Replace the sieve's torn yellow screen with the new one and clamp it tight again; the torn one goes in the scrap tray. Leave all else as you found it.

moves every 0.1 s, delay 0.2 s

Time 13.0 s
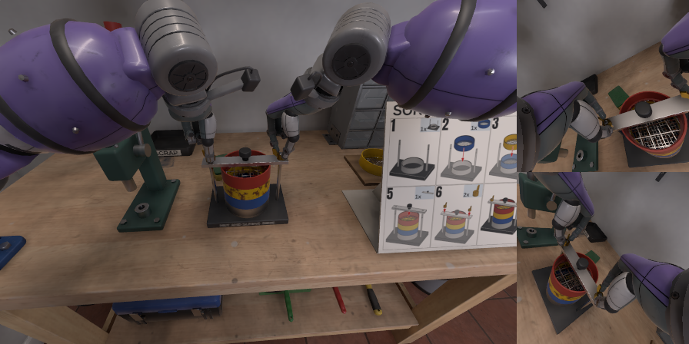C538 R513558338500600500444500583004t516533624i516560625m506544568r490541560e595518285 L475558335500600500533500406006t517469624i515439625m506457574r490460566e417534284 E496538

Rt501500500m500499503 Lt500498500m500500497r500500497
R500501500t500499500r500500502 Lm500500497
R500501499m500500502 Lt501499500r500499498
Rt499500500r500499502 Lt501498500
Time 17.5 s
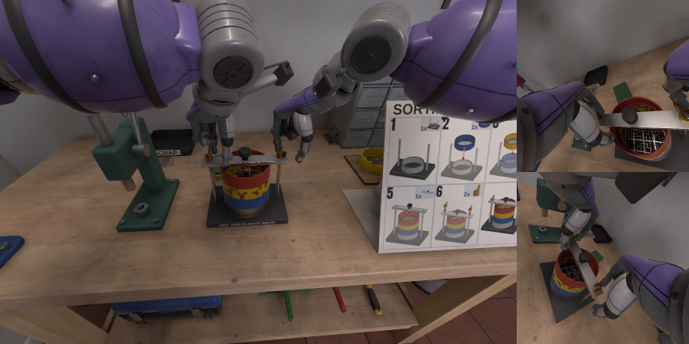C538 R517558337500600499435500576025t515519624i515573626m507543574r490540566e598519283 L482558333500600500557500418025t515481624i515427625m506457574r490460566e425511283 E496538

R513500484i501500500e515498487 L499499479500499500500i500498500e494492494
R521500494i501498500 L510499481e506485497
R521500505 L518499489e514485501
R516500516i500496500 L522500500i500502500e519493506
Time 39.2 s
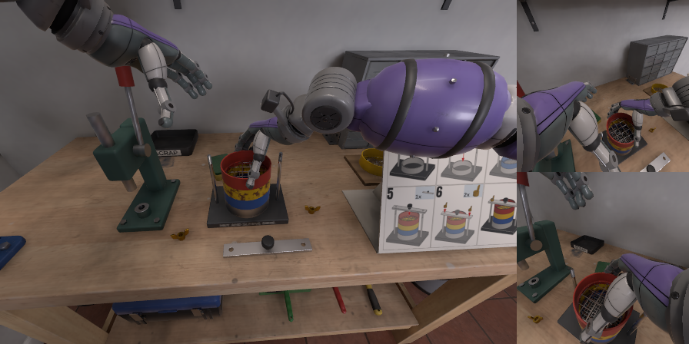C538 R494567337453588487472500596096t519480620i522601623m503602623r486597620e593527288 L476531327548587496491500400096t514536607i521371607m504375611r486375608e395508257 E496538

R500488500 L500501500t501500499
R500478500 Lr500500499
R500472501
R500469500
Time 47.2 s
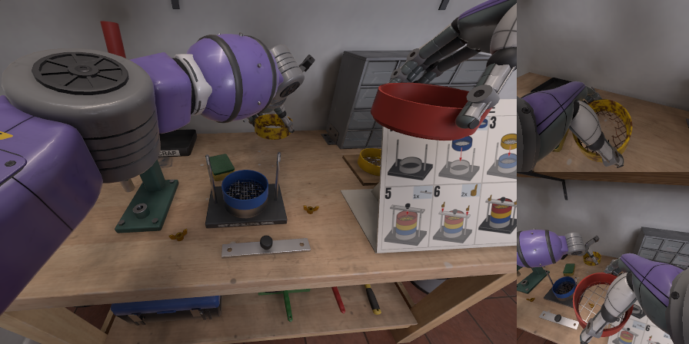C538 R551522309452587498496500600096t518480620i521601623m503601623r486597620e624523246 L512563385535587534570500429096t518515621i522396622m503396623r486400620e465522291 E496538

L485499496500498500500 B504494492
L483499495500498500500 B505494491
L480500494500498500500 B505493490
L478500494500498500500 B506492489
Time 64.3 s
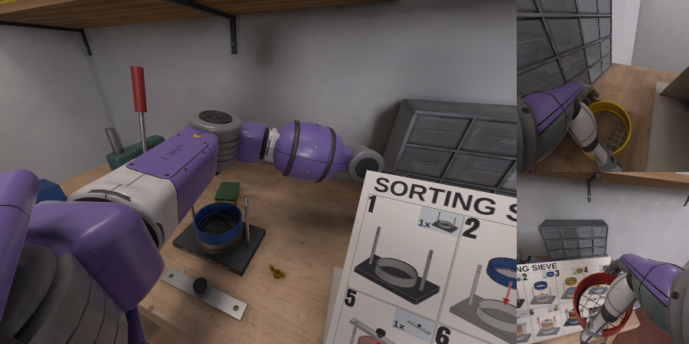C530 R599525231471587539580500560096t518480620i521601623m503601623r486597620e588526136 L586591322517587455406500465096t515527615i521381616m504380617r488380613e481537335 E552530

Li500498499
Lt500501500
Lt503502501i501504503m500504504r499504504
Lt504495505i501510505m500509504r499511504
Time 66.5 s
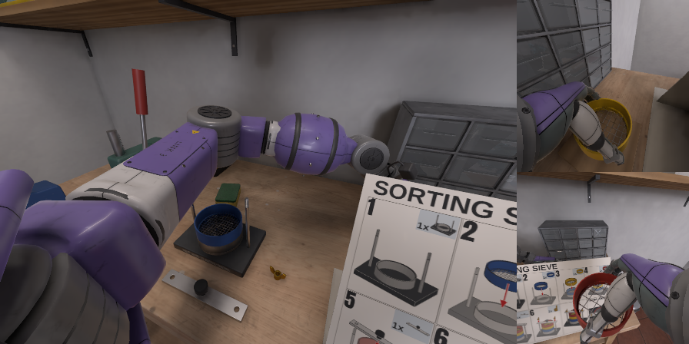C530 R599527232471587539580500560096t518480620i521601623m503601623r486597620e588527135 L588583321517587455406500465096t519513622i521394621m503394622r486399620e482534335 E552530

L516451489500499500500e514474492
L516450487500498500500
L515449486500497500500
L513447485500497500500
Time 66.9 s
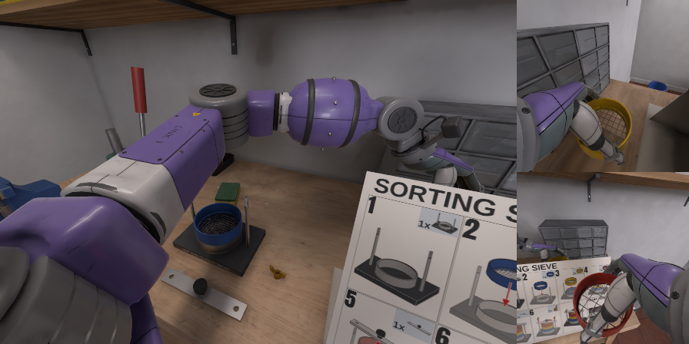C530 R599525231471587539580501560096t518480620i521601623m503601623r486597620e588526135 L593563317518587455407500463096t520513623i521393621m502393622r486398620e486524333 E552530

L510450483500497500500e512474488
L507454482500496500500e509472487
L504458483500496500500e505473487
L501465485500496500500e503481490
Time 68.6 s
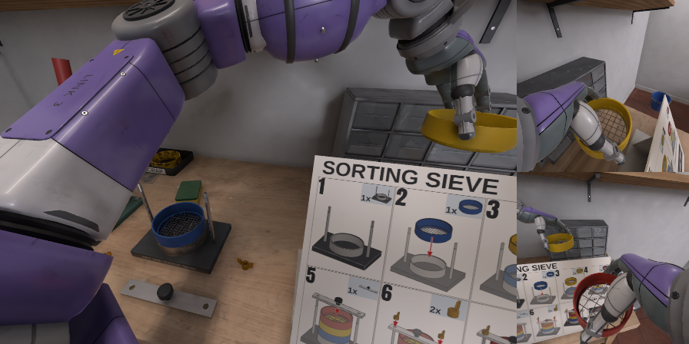C532 R594524256462587530563500578096t518480620i521601623m503601623r486597620e608525160 L576527326533587464426500433096t520513623i521392621m502393622r485398620e469503318 E537532

E370519
E397515
E432510
hold
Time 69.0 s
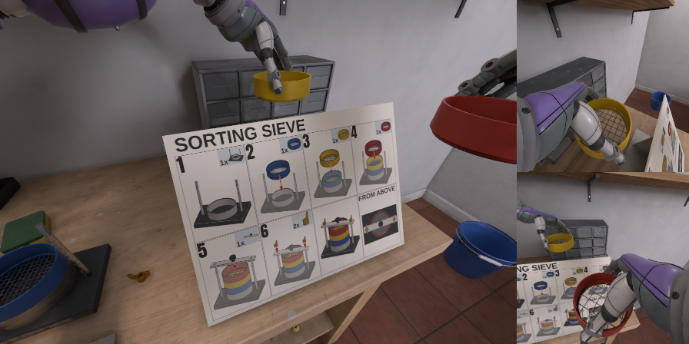C537 R565522299452587506513500599096t518480620i521601623m503601623r486597620e626523224 L513525350547587486471500404096t520513623i521392621m502393622r485398620e426501288 E506537

hold
hold
hold
hold
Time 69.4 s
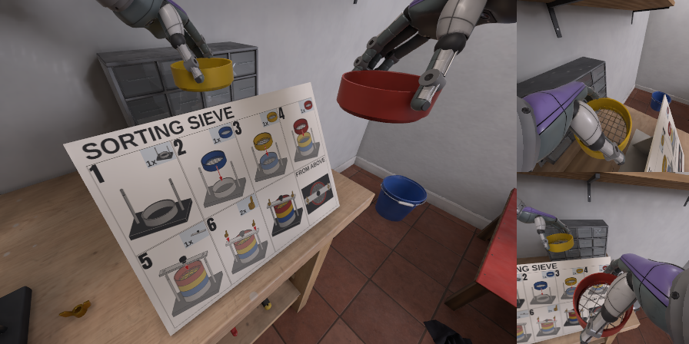C539 R541521315452587492484500599096t518480620i521601623m503601623r486597620e621522261 L476524348549587500500500400096t520513623i521392621m502393622r485398620e411500263 E489539

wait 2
B499502503
B495506508
B490512516
B486517524
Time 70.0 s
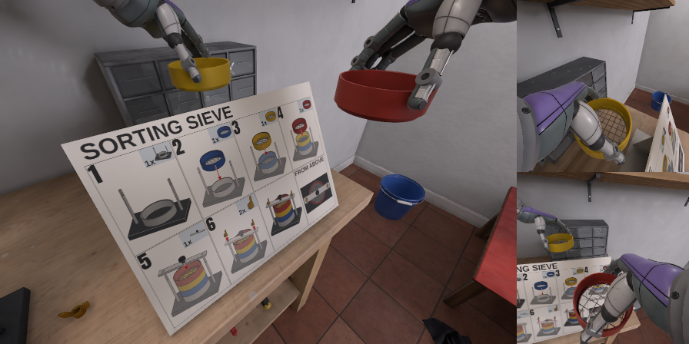C539 R540521315452587491483500599096t518480620i521601623m503601623r486597620e621522262 L475524348549587500501500400096t520513623i521392621m502393622r485398620e410500262 E489539

B482523532
B478527538
B475530543
B472533548
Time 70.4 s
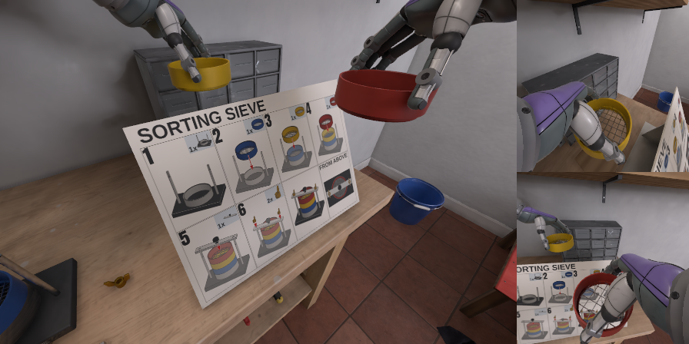C539 R540521315452587491483500599096t518480620i521601623m503601623r486597620e623522261 L475524348549587500501500400096t520513623i521392621m502393622r485398620e413500265 E489539

B470534550
B469536552
B469536552
B470536551
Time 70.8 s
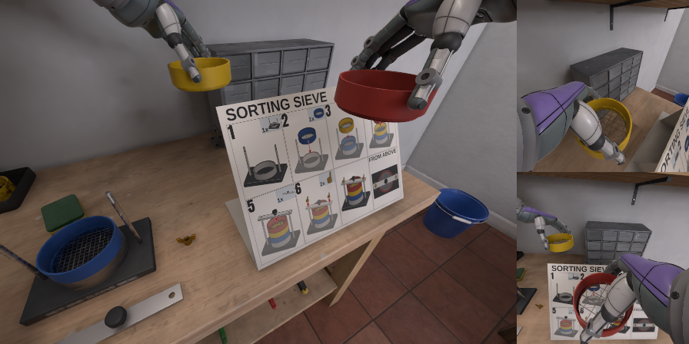C539 R540521315452587491483501599096t518480620i521601623m503601623r486597620e623522261 L475524348549587500501500400096t520513623i521392621m502393622r485398620e413500266 E489539

B471534549
B473531545
B477527540
B480525535
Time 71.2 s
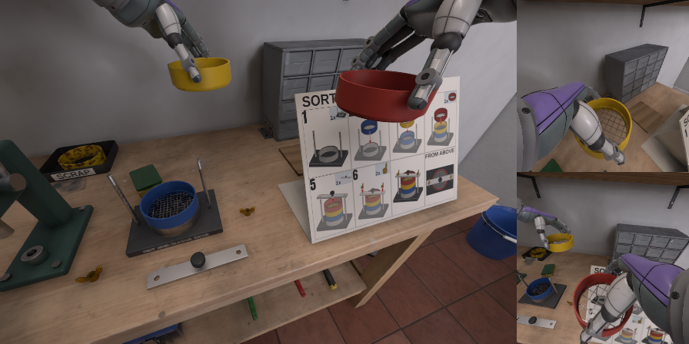C539 R540521315452587491483501599096t518480620i521601623m503601623r486597620e621522262 L475524348549587500501500400096t520513623i521392621m502393622r485398620e411500262 E489539

B484520528
B488515521
B493509513
hold
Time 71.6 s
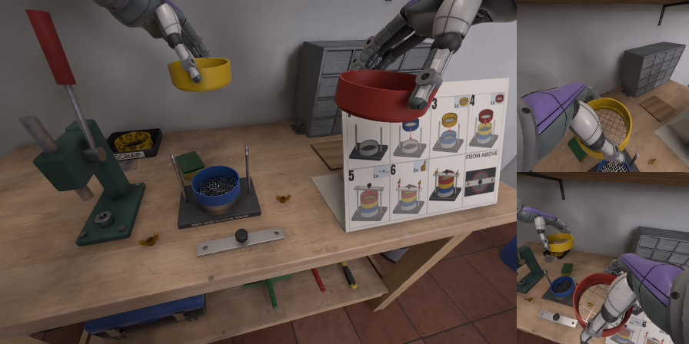C539 R540521315452588492483500599096t518480620i521601623m503601623r486597620e622522262 L475524348549587500501500400096t520513623i521392621m502393622r485398620e412500264 E489539

hold
hold
hold
hold
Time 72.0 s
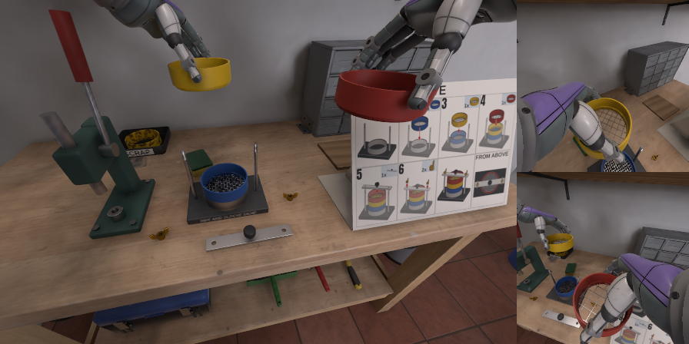C539 R540521315452587492483500599096t518480620i521601623m503601623r486597620e621522261 L475524348549587500501500400096t520513623i521392621m502393622r485398620e410500262 E489539

L503509494
L506520489500501501500
L508529483
L510533481500501501500
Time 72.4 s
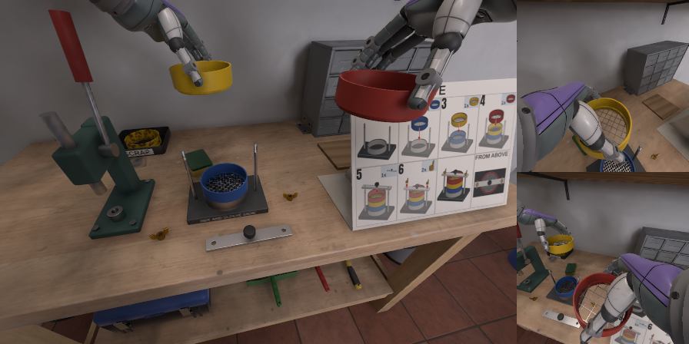C539 R540521315452587492483500599096t518480620i521601623m503601623r486597620e621522262 L476526346549587500501500400096t520513623i521392621m502393622r485398620e410501262 E489539

L510538480e491504494
L509539483499501501500
L506538488
L504539492
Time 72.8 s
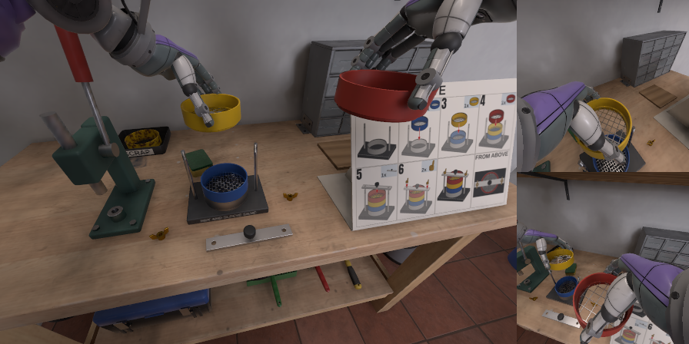C539 R540521315452587492483500599096t518480620i521601623m503601623r486597620e621522262 L480539340547588500500500400096t520513623i521392621m502393622r485398620e406503260 E489539

L502538496500500501500
L501536499e499509504
L500532500
L500527499
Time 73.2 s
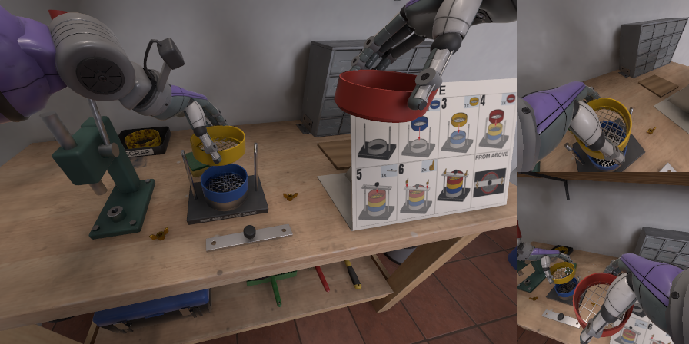C539 R540521315452587492483500599096t518480620i521601623m503601623r486597620e621522262 L482557336546589499499500400096t520513623i521392621m502393622r485398620e404508260 E489539

L500522499
L500515500
L500508500
hold
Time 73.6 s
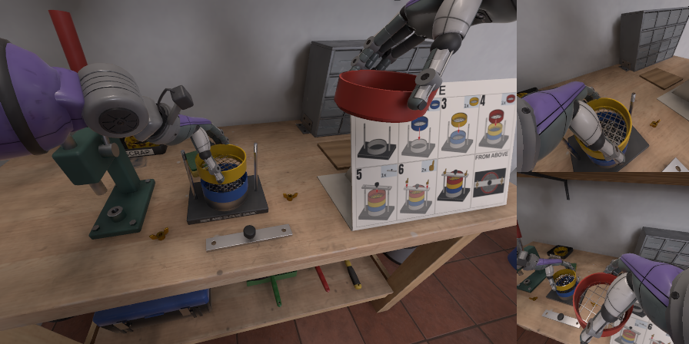C539 R540521315452587492483500599096t518480620i521601623m503601623r486597620e621522262 L482567336546589499499500400096t520513623i521392621m502393622r485398620e404512262 E489539

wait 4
L500499501
hold
hold
hold
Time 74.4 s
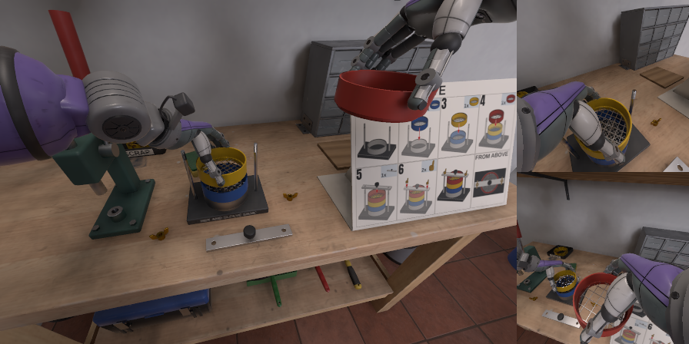C539 R540521315452587492483500599096t518480620i521601623m503601623r486597620e621522262 L482569336546589499499500400096t520513623i521392621m502393622r485398620e403513263 E489539

L500500500
L501501500501500500500
L501503500
L500504500
L500505500
L500505500
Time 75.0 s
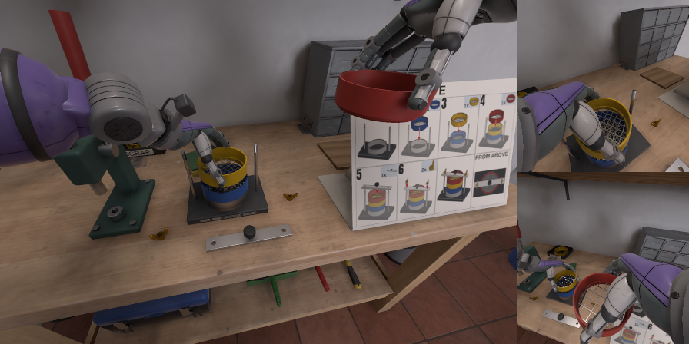C539 R540521315452587492483500599096t518480620i521601623m503601623r486597620e621522262 L482570336546589500499500400096t520513623i521392621m502393622r485398620e404513263 E489539

L500506500
L500506500
L500506500
L500505500
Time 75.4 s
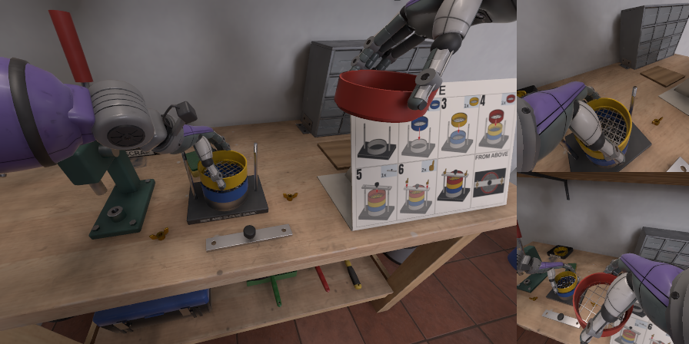C539 R540521315452587492483500599096t518480620i521601623m503601623r486597620e621522262 L482572337546589500499500400096t520513623i521392621m502393622r485398620e403515263 E489539

L500504500
hold
hold
hold
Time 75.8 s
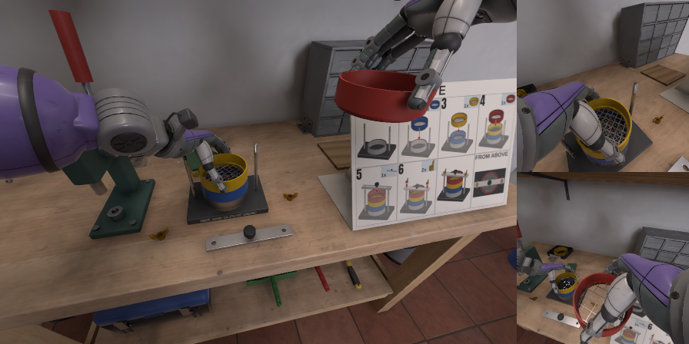C539 R540521315452587492483500599096t518480620i521601623m503601623r486597620e621522262 L482574337546589500499501400096t520513623i521392621m502393622r485398620e403516264 E489539

Lt499510496i501494497m500489497r499489497
Lt499512495i502493497m500488497
Lt498512495i503489495m501488497r500488496
Lt498511494i502493497m501495499r500492498
Lt499504498i500501501m501500502r501498500
Lt500501500i499504503m501502503r501500501
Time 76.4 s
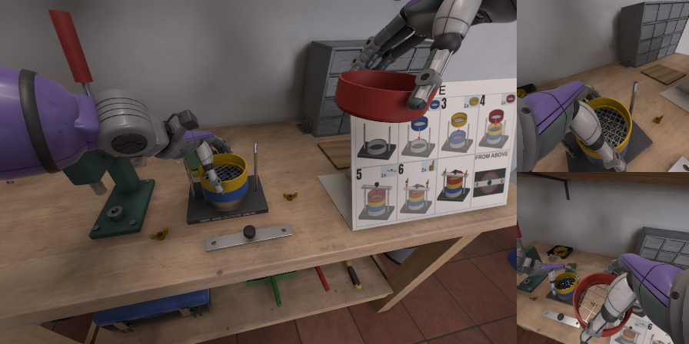C539 R540521315452587492483500599096t518480620i521601623m503601623r486597620e621522262 L482575337546589500499500400096t519523618i523385618m503382620r485387617e403516264 E489539

Lt501497502i499504503r501500501
Li499505503m500499501
Li500503502r500499500
Li500501501m500497500r500498500
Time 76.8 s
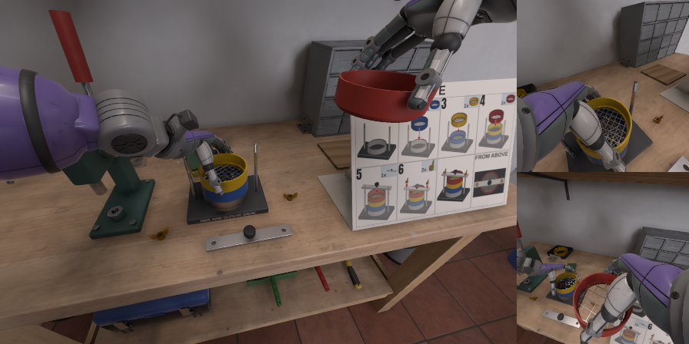C539 R540521315452587492483500599096t518480620i521601623m503601623r486597620e621522262 L482575337546589500499500400096t518524618i523385619m504382622r486384617e403516264 E489539

Li500499500
Li500498499r500498500
L500499500t497494503i499502501m500510501r502506502
L500490500t496499499i499496497m500504497r502501498e501492498
L500479500t501505495i499491493m500496492r501497495e501487496
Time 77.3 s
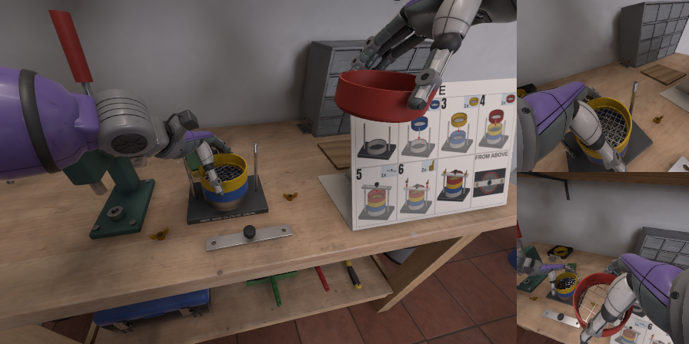C539 R540521315452587492483500599096t518480620i521601623m503601623r486597620e621522262 L482575337546589500499500400096t518525618i522387620m504379622r486381617e403516264 E489539

L500469500t500508494r500493494e501483494
L500463499t498505496r500494495e501483493
L502461497500500499500t498502499e500484492
L505465493500501498500t499500499r500498499e501485493
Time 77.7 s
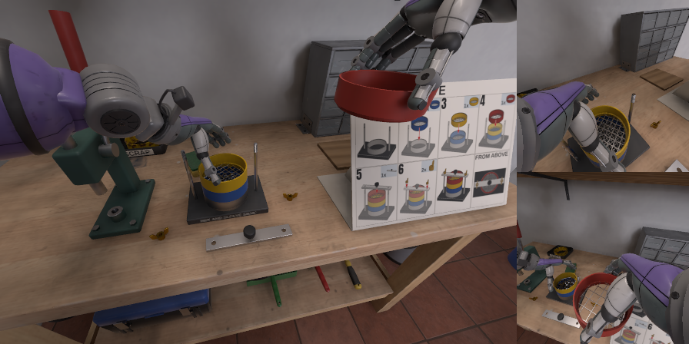C539 R540521315452587492483500599096t518480620i521601623m503601623r486597620e621522262 L482565337546589500499501400096t517528614i521379614m504378615r487380613e404512262 E489539

L511472485500502497500e498489492
R498501501 L517480477499503495500e496493492
R489504504500499500500 L523490468499503493500e494497492
R477508509500497500500 L527497463499504491500e494499493
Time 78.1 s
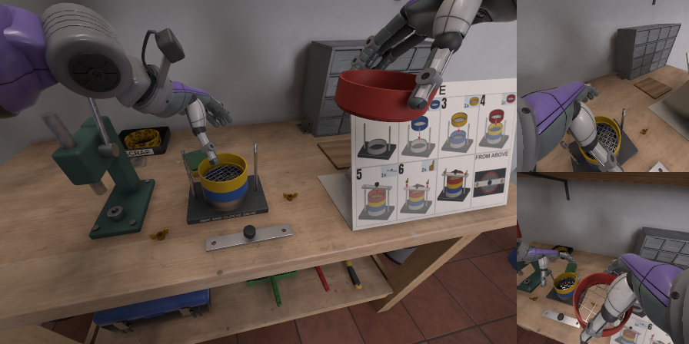C539 R540521315452587492483500599096t518480620i521601623m503601623r486597620e621522262 L485552332549587499497501400096t515529613i521378613m504377614r488377611e404505259 E489539

R464513514500496500500 L528505460499504490500e494503495
R456517517500495500500 L528511461498504490500e495507499
R452518519501495500500 L528519462498504490500
R450519520501495500500 L527524464499505490500
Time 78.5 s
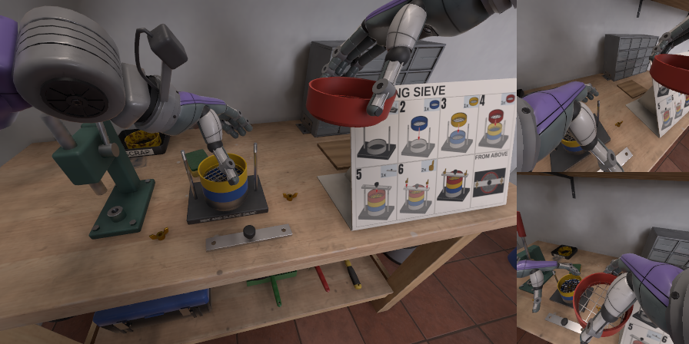C539 R529525319453587489479501598096t518480620i521601623m503601623r486597620e617520267 L497551317559580496493500400096t515529613i521378613m504377614r488377611e401505256 E489539

R449519520501494500500 L525528466499505490500
R449519520501494501500 L522528469498504491500
R449518520501495501500e466496530 L518524474499503492500
R450519519500495501500e462497529 L515519479499503493500
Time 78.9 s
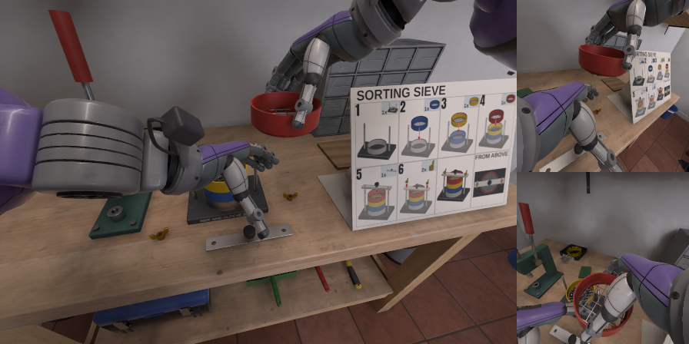C539 R509534327454588486470500596096t518480620i521601623m503601623r486597620e606518282 L508561302569571490486500401096t515529613i521378613m504377614r487377611e400514259 E489539

R453520518501495500500e464502526 L508511488
R458523517501496500500e466504522 L503504496
R467527513501497501500
R478531509500498501500
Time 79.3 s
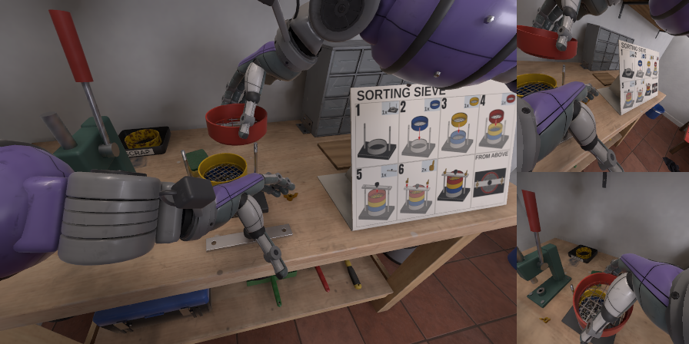C539 R491541333455588483464500593096t518480620i521601623m503601623r486597620e591517294 L514567294574566487483500401096t515529613i521378613m504377614r487377611e400527263 E489539

R489532505501499500500
R496532502
R500527500
R501518500500500501500
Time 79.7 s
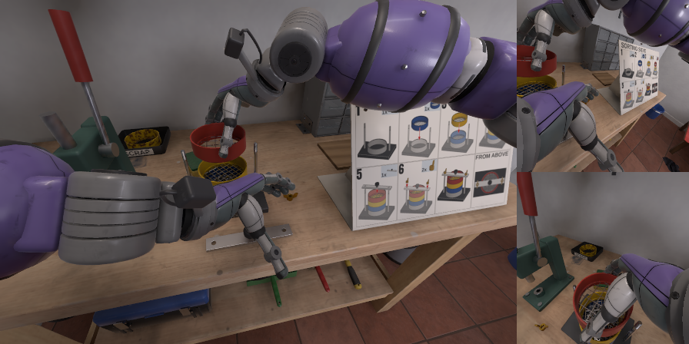C539 R480555337456588482460499592096t518480620i521601623m503601623r486597620e583521299 L514567294574566487483500401096t515529613i521378613m504377614r487377611e400527263 E489539

R500509500
R500503500
hold
hold
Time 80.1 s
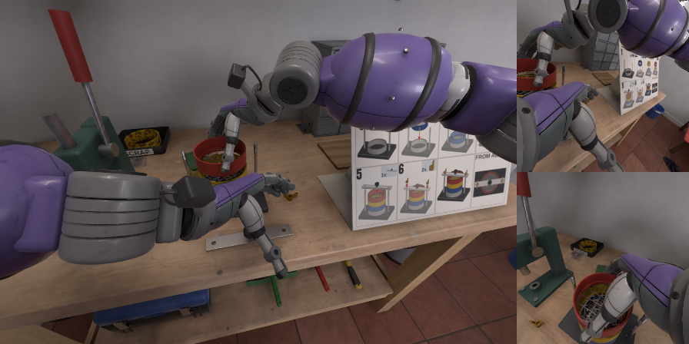C539 R480562337455587481460499592096t518480620i521601623m503601623r486597620e583526299 L514567294574566487483500401096t515529613i521378613m504377614r487377611e400527263 E489539

hold
hold
R501499501 L500501499
hold
L500501500
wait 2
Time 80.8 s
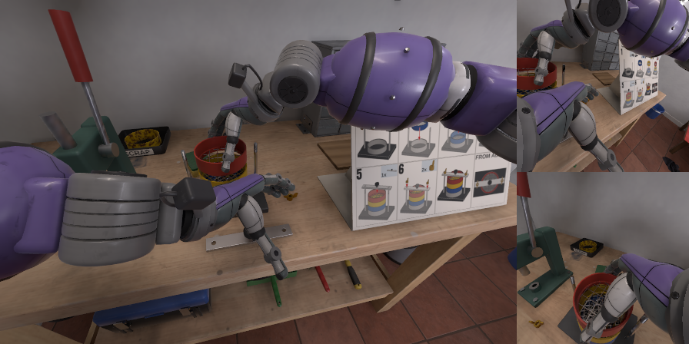C539 R480562338455587482460499592096t518480620i521601623m503601623r486597620e583526299 L514567294574566487483500401096t515529613i521378613m504377614r487377611e400527263 E489539

hold
R500500500 Lt500499502i499502502m500508502r500502501
Lt500494505i497507506m500538503r500524506
Lt501489508i495513509m501567484r500563496
Lt499486508i495514508m502565465r502575469
Lt501489505m502539460r503553452
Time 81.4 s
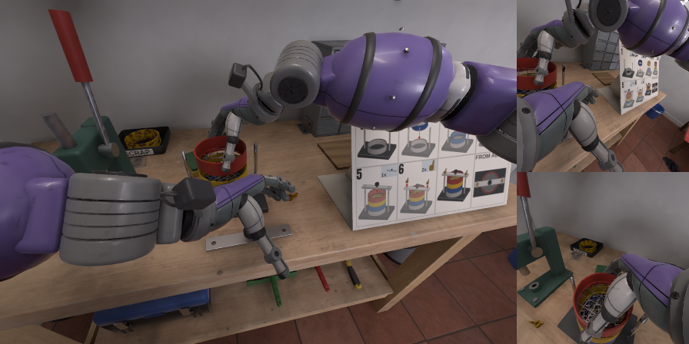C539 R480562338455587482460499592096t518480620i521601623m503601623r486597620e583526299 L514567294574566487483500401096t515525616i519382617m504402618r487392616e400527263 E489539

Lt500494502r503521463
Lr501504484
Lm500501496r500501494
Lr500500496
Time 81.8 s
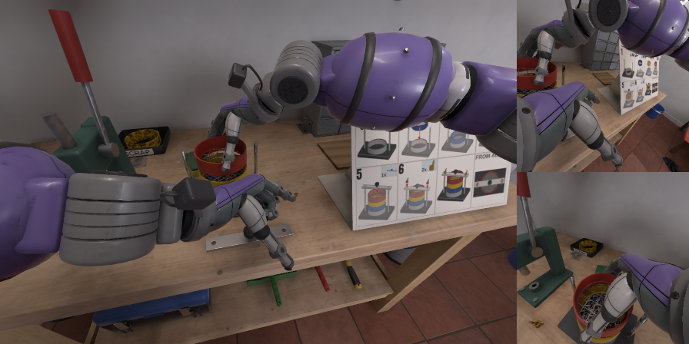C539 R480562338455587482460499592096t518480620i521601623m503601623r486597620e583526299 L514567294574566487483500401073t516513623i515394623m506456577r490459571e400527263 E489539

R500500500500500499500 Lr500500497
R499501499
R499503499
R500505500
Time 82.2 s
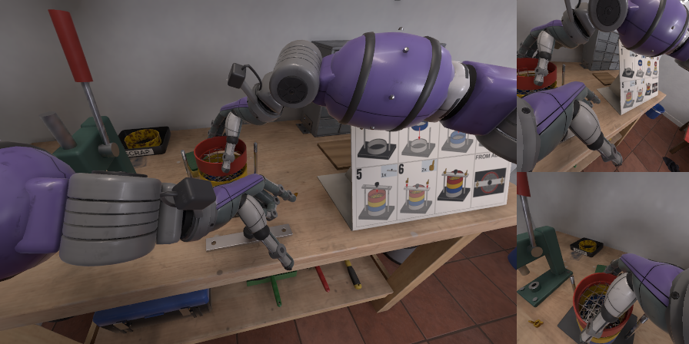C539 R480562338456588482460499592096t518480620i521601623m503601623r486597620e583526299 L514567294574566487483500401072t516513623i515394624m506456574r490460566e400527263 E489539

R501505500
R501505500
R500505500
R500505500
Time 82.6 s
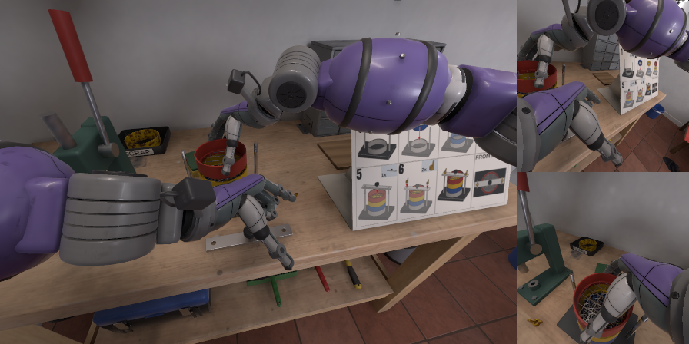C539 R480564338456588482460499592096t518480620i521601623m503601623r486597620e583526300 L514567294574566487483500401072t516513623i515394624m506456574r490460566e400527263 E489539

R500505500
R500505500
hold
hold
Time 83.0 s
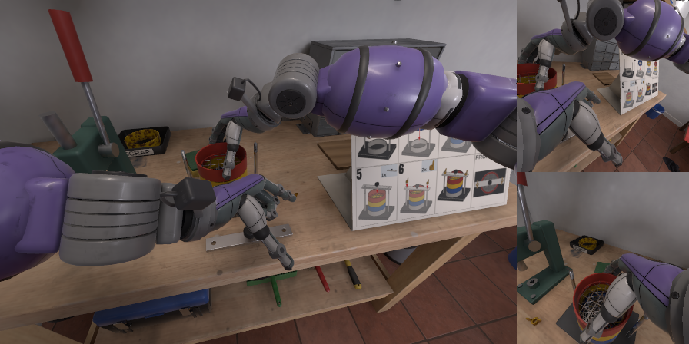C539 R480566338456588482460499592096t518480620i521601623m503601623r486597620e583528300 L514567294574566487483500401072t516513623i515394624m506456574r490460566e400527263 E489539

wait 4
Rt503494497i500505499m500509499r500505500
Rt506489494i501512496m500512498r499512498
Rt509488493m500512498
Rt504491495i502511496m500511498r499512497
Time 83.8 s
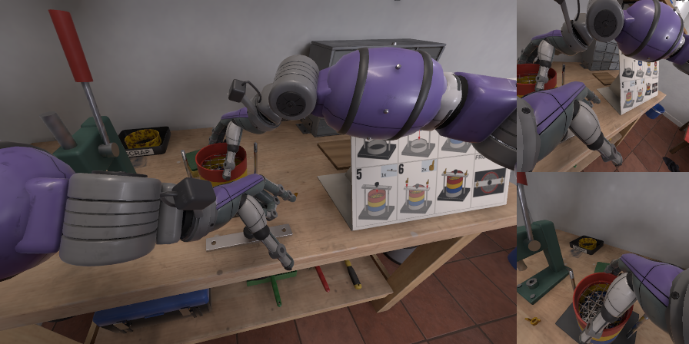C539 R480566338456588482460499592096t520478619i521603623m503605623r486599620e583528300 L514567294574566487483500401072t516513623i515394624m506456574r490460566e400527263 E489539

Rt498499500i500503500m501505500r500507498
R500500500t495502502i500498502m501502501r501504500
Rt495501500i499497502m501501501r501502500
Rt497498499i500500501r501502500
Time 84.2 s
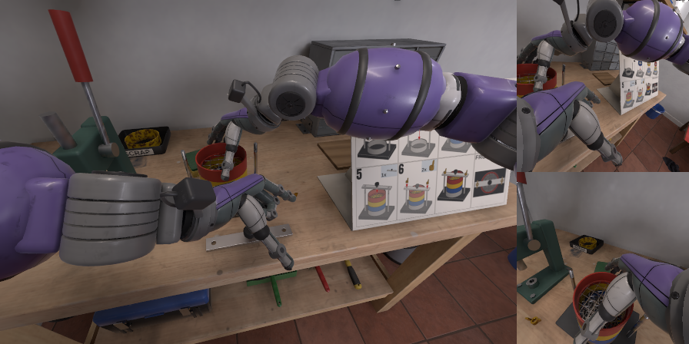C539 R480566338456588482460499592096t525475618i523615619m503617621r485613617e583528300 L514567294574566487483500401072t516513623i515394624m506456574r490460566e400527263 E489539

Rt498499500m500502501r500503500
Ri500503499m500502500
Ri500504498m500503500r500503500
Rt499495497i500504498
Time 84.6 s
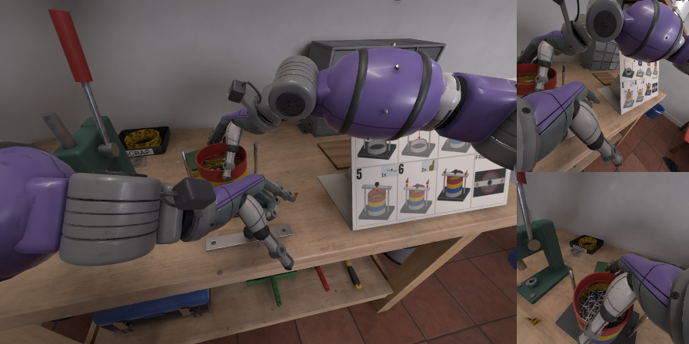C539 R480567338456588482460499592096t521478619i522614620m504619622r486617617e583528300 L514567294574566487483500401072t516513623i515394624m506456574r490460566e400527263 E489539

Rt500497499r500502499
Rt500499499
Rt500499500
Rt500498499
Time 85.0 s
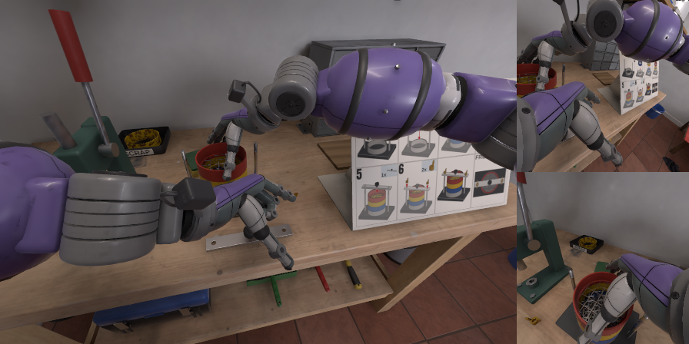C539 R480567338456588482460499592096t520475618i522619618m504622622r486619617e583528300 L514567294574566487483500401072t516513623i515394624m506456574r490460566e400527263 E489539

hold
Rt499496498
Rt499498499
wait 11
Rt500501500
hold
hold
hold
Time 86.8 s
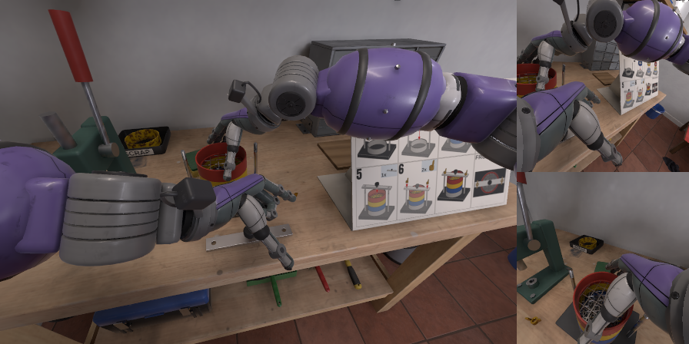C539 R480566338456588482460499592096t520475618i522619618m504622622r486620617e583528300 L514567294574566487483500401072t516513623i515394624m506456574r490460566e400527263 E489539

hold
Rt500500501
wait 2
Rt500495497
Rt500497498
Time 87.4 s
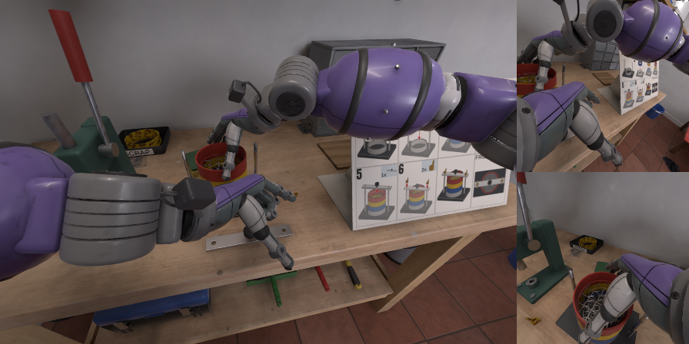C539 R480566338456588482460499592096t520478619i522619618m504622622r486620617e583528300 L514567294574566487483500401072t516513623i515394624m506456574r490460566e400527263 E489539

Rt500499499
Rt500501501
hold
hold
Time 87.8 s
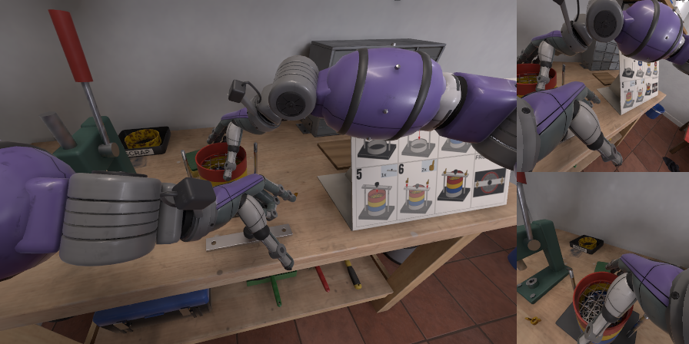C539 R480566338456588482460499592096t520474617i522619618m504622622r486620617e583528300 L514567294574566487483500401072t516513623i515394624m506456574r490460566e400527263 E489539

hold
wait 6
R500492500 L490506506500493498500t499489502i500505502
R500483500 L480512514500486496500t499483502i500510502e486521488
R500474500 L470518520499481495500t500483501i500511501e485529483
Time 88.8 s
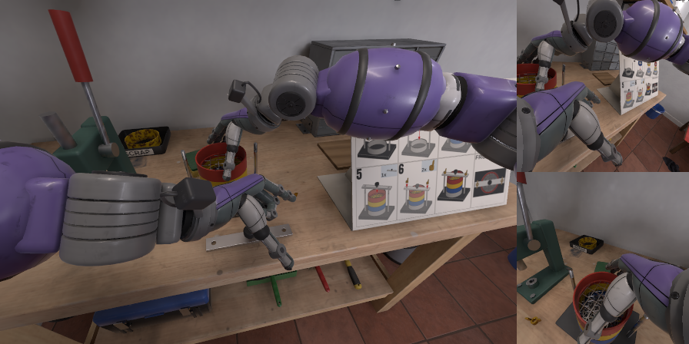C539 R480566338456588482460500592096t520476618i522619618m504622622r486620617e583528300 L513567295574566488484500401072t516512623i515394624m506456574r490460566e400527263 E489539

R501470500500500499500 L467522523499479494500t500488500i500512500e484533480
R508472500501501498500 L470524520500480495500t500489500i500511500
R516476500501503496500 L476523516501482496500t500492500i500513500
R528483500501505493500 L486520510501486498500t500492500i500512500
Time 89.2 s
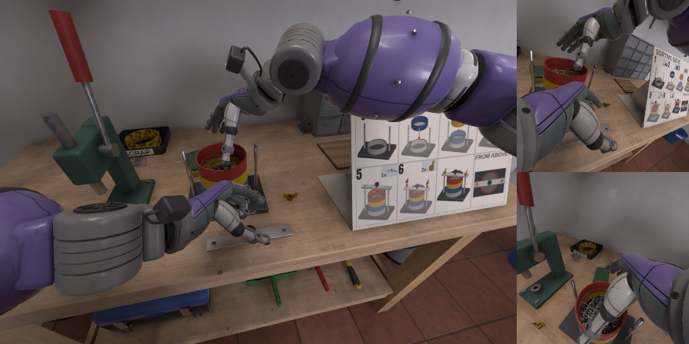C539 R481556338457588482461499592096t520476618i522619618m504622622r486620617e583524299 L501575304580560508511499401045t515493624i515409625m506456574r490460566e394539257 E489539

R536488500502506491500e518486487 L494515505502491499500t500496500i500505500
R543495500502507490500e521489485 L499508501i500505500
R548500500502508488500e522492484 Lt500498500
R547506500502509488500 Lt500496499i500507499r500500499
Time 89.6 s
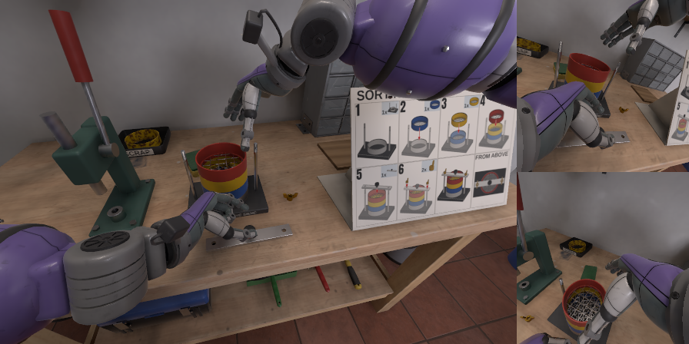C539 R493549338464593487468500595096t520476618i522619618m504622622r486620617e588518296 L496582308579557523528500404031t515484624i515421625m506456574r490460566e393549253 E489539

R543513500502508488500 Lt500499500i500501500r500501500
R538522501503508487500 L500501500r500500501
R534530501503508487500 Lr500500501
R528535500502508488500
